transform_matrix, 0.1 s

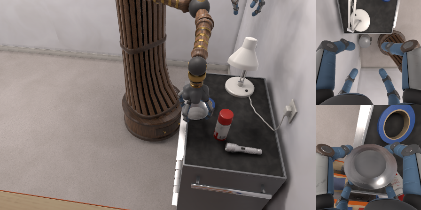R 795 -297 1055, 4 4 -100, 96 29 5, 118, tips 0 -68 180, 67 0 179, 0 69 179, -68 0 179. L 639 133 1406, 0 0 -100, 0 -100 0, 101, tips 0 60 179, 60 0 179, 0 -60 179, -61 0 179. Camera 1356 -938 2005, -54 40 -74, 59 80 0
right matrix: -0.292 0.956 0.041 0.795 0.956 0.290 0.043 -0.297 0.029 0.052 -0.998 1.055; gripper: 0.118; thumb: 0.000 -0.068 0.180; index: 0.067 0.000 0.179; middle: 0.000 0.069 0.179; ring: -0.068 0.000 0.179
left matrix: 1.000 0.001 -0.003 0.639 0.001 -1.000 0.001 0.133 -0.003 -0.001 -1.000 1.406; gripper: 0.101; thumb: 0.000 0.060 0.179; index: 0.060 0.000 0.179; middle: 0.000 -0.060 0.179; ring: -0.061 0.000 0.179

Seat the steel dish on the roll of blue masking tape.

right matrix: -0.224 0.974 0.042 0.778 0.974 0.222 0.051 -0.250 0.040 0.052 -0.998 1.047; gripper: 0.103; thumb: 0.000 -0.065 0.180; index: 0.063 0.001 0.178; middle: 0.001 0.063 0.179; ring: -0.065 0.000 0.179
left matrix: 1.000 0.001 -0.001 0.639 0.001 -1.000 0.001 0.133 -0.001 -0.001 -1.000 1.406; gripper: 0.102; thumb: 0.000 0.061 0.179; index: 0.061 0.000 0.179; middle: 0.000 -0.061 0.179
